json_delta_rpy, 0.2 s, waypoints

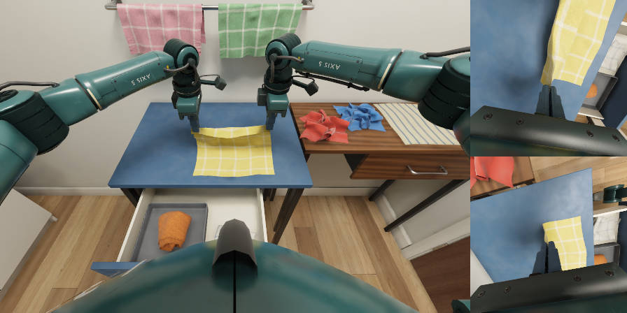R 569 -104 296, 5 1 -100, -100 0 -5, 2. L 573 119 283, 4 0 -100, -100 0 -4, 2. Base. Head 0 48. Camera 108 0 665, 67 0 -74, 0 -100 0

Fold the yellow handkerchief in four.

{"right": {"position": {"x": -20.4, "y": -1.3, "z": -11.0}, "rotation": {"roll": 0.0, "pitch": 5.0, "yaw": 0.0}, "grip": 0.04}, "left": {"position": {"x": -19.1, "y": -0.1, "z": -9.2}, "rotation": {"roll": 0.1, "pitch": 1.0, "yaw": 0.0}, "grip": 0.05}, "base": {"forward": 0.0, "left": 0.3, "turn_left": 0.0}, "head": {"pan": 0.0, "tilt": -0.9}}
